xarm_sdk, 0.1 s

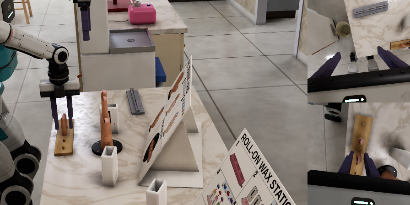R 360 -367 51, 0 0 -100, 100 5 0, 36. L 440 -4 276, 0 0 -100, 0 -100 0, 128. Base. Camera 559 -1841 802, 7 91 -42, 100 -8 -1
right.set_servo_cartesian([360.0, -366.9, 51.1, 180.0, 0.1, 92.8])
right.set_gripper_position(241)
left.set_servo_cartesian([440.4, -4.2, 275.9, 180.0, 0.0, 0.1])
left.set_gripper_position(850)
base.move(0.0, 0.0, 0.0)

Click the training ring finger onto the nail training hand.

right.set_servo_cartesian([360.0, -367.0, 51.1, 179.9, 0.1, 92.8])
right.set_gripper_position(14)
base.move(-0.1, 0.0, 0.0)
